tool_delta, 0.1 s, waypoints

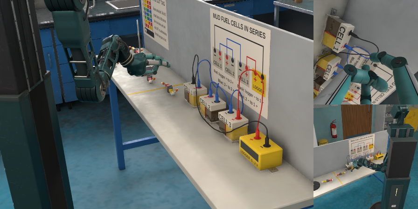R -5 567 1686, 92 24 32, 24 -97 4, 28, tips 0 30 107, 16 9 152, -16 9 153. Base. Camera 743, -3 40 92, 100 7 0

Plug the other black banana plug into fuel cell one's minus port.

R500499501500500500507t500486524i512507502m488507502 B500500500
